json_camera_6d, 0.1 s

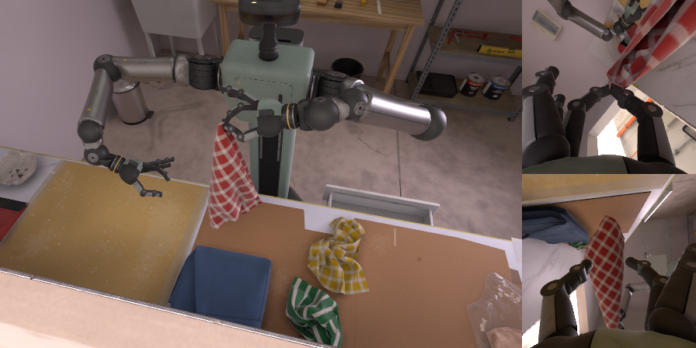R -351 41 1151, 84 46 28, 22 -78 59, 49, tips 0 -34 145, 23 103 129, 0 33 146, -23 103 129. L -82 -133 819, -94 2 33, -1 100 -8, 0, tips 0 12 144, 23 -78 145, 0 -1 145, -23 -78 145. Base. Camera 1979, 1 -61 -79
{"right": {"position": [-0.351, 0.041, 1.151], "rotation": [-0.489, 0.432, 0.758, 0.222, -0.779, 0.587], "gripper": 0.049, "thumb": [0.000, -0.034, 0.145], "index": [0.023, 0.103, 0.129], "middle": [0.000, 0.033, 0.146], "ring": [-0.023, 0.103, 0.129]}, "left": {"position": [-0.082, -0.133, 0.819], "rotation": [0.334, 0.075, 0.940, -0.011, 0.997, -0.076], "gripper": 0.000, "thumb": [0.000, 0.012, 0.144], "index": [0.023, -0.078, 0.145], "middle": [0.000, -0.001, 0.145], "ring": [-0.023, -0.078, 0.145]}, "base": [0.000, 0.000, 0.000]}

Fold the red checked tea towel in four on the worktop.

{"right": {"position": [-0.351, 0.041, 1.151], "rotation": [-0.489, 0.432, 0.758, 0.222, -0.779, 0.587], "gripper": 0.049, "thumb": [0.000, -0.034, 0.145], "index": [0.023, 0.102, 0.130], "middle": [0.000, 0.033, 0.146], "ring": [-0.023, 0.102, 0.130]}, "left": {"position": [-0.083, -0.137, 0.811], "rotation": [0.332, -0.045, 0.942, 0.031, 0.999, 0.037], "gripper": 0.000, "thumb": [0.000, -0.009, 0.132], "index": [0.023, -0.079, 0.145], "middle": [0.000, 0.030, 0.123], "ring": [-0.023, -0.078, 0.145]}, "base": [0.000, 0.000, 0.000]}
